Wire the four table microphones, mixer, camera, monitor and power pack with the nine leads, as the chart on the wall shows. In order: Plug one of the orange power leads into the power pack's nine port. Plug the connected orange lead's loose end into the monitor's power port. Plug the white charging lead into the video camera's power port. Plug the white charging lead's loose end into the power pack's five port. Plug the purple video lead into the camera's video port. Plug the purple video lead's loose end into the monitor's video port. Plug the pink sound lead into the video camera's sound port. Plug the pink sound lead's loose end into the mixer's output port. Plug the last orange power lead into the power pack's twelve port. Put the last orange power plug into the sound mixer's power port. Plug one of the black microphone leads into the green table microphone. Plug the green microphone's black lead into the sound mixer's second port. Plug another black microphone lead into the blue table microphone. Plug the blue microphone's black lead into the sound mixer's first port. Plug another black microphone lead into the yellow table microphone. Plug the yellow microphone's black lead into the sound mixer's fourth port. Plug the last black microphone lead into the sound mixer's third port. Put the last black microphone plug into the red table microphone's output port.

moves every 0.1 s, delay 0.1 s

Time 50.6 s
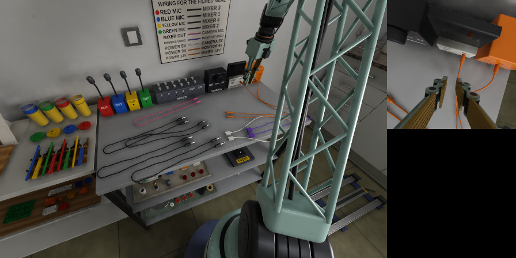C548 R585624465496600509585499552024e567474362 E478547

R483498456499482502500
R481500457499482502500
R481500458499482502500
R481499458499482503500
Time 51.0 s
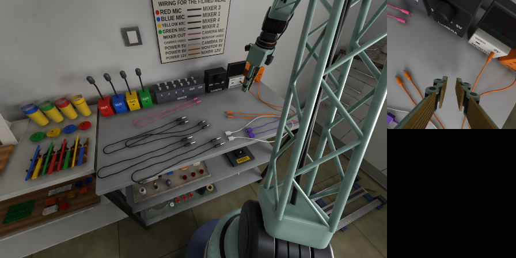C548 R578624446492599510568498573024e564464349 E478547

R481500457499482503500
R481500457499482503500
R480500458499481503500
R481500458499481503500
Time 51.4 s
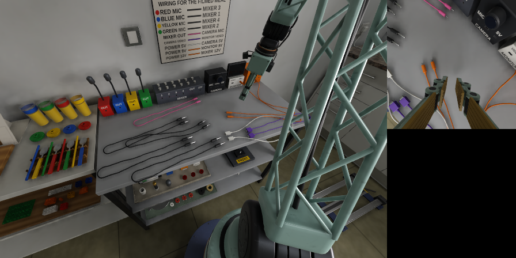C548 R570624427487599509546498589024e562457338 E478547

R481499457498482503500
R481500458498482503500
R481500458498482503500
R480500457498482504500
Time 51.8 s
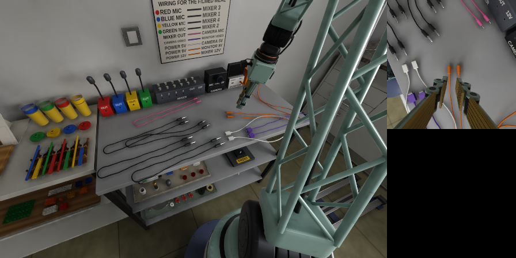C548 R561624408483598506519498598024e559451328 E478547

R481500457497482504500
R482499459497482503500
R483500462498483503500
R486500469498487502500
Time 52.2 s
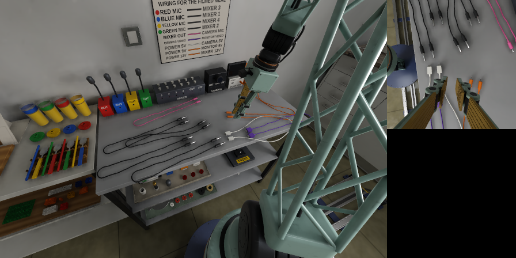C548 R553624389479598500492498600024e557447319 E478547

R490500479497491502500
R494500490497495502500
R499500497498498501500
hold
